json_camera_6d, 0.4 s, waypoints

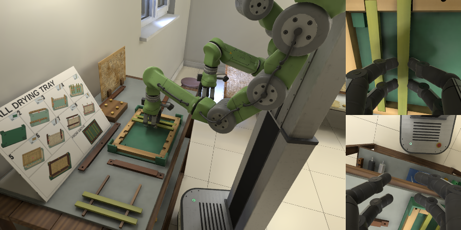R 151 -69 1088, -10 82 56, 6 57 -82, 33, tips 18 -25 147, 18 24 147, -18 24 147, -18 -24 147. L -92 39 1028, -7 73 68, -27 64 -72, 10, tips 18 12 146, 18 -14 146, -18 -13 146, -18 12 146. Base. Camera 665, 10 -82 -56
{"right": {"position": [0.151, -0.069, 1.088], "rotation": [0.993, 0.045, 0.108, 0.063, 0.569, -0.820], "gripper": 0.033, "thumb": [0.018, -0.025, 0.147], "index": [0.018, 0.024, 0.147], "middle": [-0.018, 0.024, 0.147], "ring": [-0.018, -0.024, 0.147]}, "left": {"position": [-0.092, 0.039, 1.028], "rotation": [0.960, 0.237, -0.152, -0.272, 0.643, -0.716], "gripper": 0.010, "thumb": [0.018, 0.012, 0.146], "index": [0.018, -0.014, 0.146], "middle": [-0.018, -0.013, 0.146], "ring": [-0.018, 0.012, 0.146]}, "base": [0.000, 0.000, 0.000]}

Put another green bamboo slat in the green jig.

{"right": {"position": [0.151, -0.069, 1.088], "rotation": [0.993, 0.045, 0.108, 0.063, 0.569, -0.820], "gripper": 0.033, "thumb": [0.018, -0.025, 0.146], "index": [0.018, 0.024, 0.147], "middle": [-0.018, 0.024, 0.147], "ring": [-0.018, -0.024, 0.147]}, "left": {"position": [-0.091, 0.042, 1.030], "rotation": [0.961, 0.227, -0.159, -0.270, 0.643, -0.717], "gripper": 0.000, "thumb": [0.018, -0.010, 0.134], "index": [0.018, 0.018, 0.128], "middle": [-0.018, 0.020, 0.127], "ring": [-0.018, -0.019, 0.127]}, "base": [0.000, 0.000, 0.000]}
